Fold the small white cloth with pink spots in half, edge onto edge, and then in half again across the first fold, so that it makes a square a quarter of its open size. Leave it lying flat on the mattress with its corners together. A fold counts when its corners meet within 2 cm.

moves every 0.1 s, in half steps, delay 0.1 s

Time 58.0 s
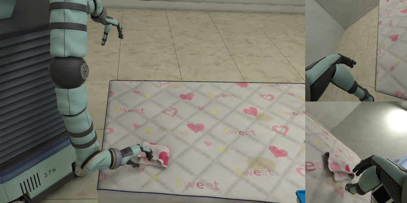C537 R500694426547585524575447539034t513516604i518563606m503563606e452599410 L465641545500600500432500427081t513510603i518411604m503411605e377609544

R501490510488466507500
R503490512488464507500
R503490512488464505500
R503490510488464505500
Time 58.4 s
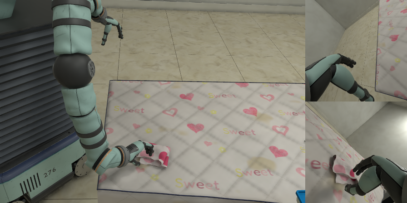C537 R500693429536590526564456563037t513515604i518564606m503564606e457594404 L465641545500600500432500427081t513510603i518411604m503411605e377609544

R503490510488464507500
R503492510488464507500
R503492512490464505500
R505492512490466505500
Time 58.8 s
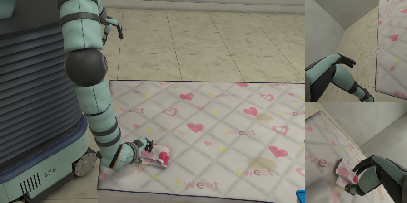C537 R501692431524594526546465582037t513515604i518564606m503564606e465589399 L465641545500600500432500427081t513510603i518411604m503411605e377609544

R505494512488466507500
R503496514488464507500
R503498512488464507500
R503496512488464507500
